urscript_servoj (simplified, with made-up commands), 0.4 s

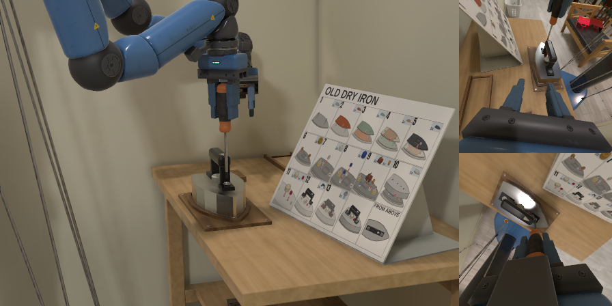R joints -29 12 102 0 -113 -17, 447 -14 1027, 1 0 -100, 71 -70 1, 30. L joints 19 34 46 43 -108 59, 543 223 989, -20 -76 -62, -97 26 0, 44. Torso joints 841. Base. Camera 72 -1555 1296, 23 95 -22, 97 -25 -3
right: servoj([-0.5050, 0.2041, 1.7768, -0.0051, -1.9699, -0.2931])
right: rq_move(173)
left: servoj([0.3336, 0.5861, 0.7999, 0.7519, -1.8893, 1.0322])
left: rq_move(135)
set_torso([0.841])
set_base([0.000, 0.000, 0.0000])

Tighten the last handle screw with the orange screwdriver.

right: servoj([-0.4982, 0.2067, 1.7733, 0.0073, -1.9708, -1.1542])
right: rq_move(253)
left: servoj([0.3339, 0.5854, 0.8007, 0.7520, -1.8896, 1.0320])
